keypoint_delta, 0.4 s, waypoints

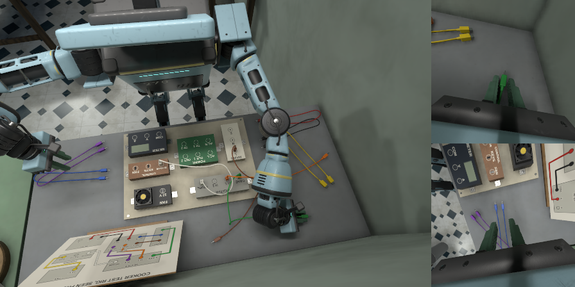R -485 708 244, 17 98 2, 16 -1 -99, 25. L 337 916 101, 80 60 6, 7 1 -100, 20. Base. Camera 932, 0 91 40, 100 0 0

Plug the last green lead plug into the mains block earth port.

R500499500 L500500500500499519502500480 B500500500
